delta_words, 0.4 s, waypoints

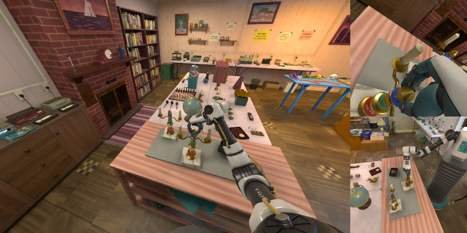R 117 495 529, 0 100 0, -89 0 46, 19, tips 12 29 124, 24 64 125, 6 63 126, -10 40 61, -21 40 55. Base. Camera 1556, 0 58 81, 100 0 0

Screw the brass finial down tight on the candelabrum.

R right 1 away 1 tipaway 0 close 15t508528490i497485495m499485493r500501496l500501497 B500500500
